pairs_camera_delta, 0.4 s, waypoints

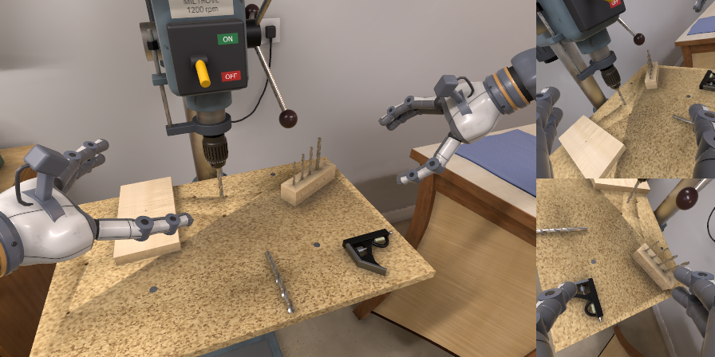R 222 -53 525, -61 40 69, -1 -87 50, 99, tips 0 -60 146, 12 56 147, -12 56 147. L -166 10 389, 40 -28 87, 80 57 -18, 126, tips 0 75 145, 12 -74 147, -12 -74 147. Camera 1401, -2 -82 -57

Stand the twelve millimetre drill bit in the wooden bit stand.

R: position x=-39 y=+45 z=+7 rotation rx=+4.6 ry=-9.6 rz=-24.4 grip=-27 thumb thumb_x=+0 thumb_y=+11 thumb_z=-1 index index_x=+0 index_y=-18 index_z=-8 middle middle_x=+0 middle_y=-18 middle_z=-8 | L: position x=+0 y=+0 z=-1
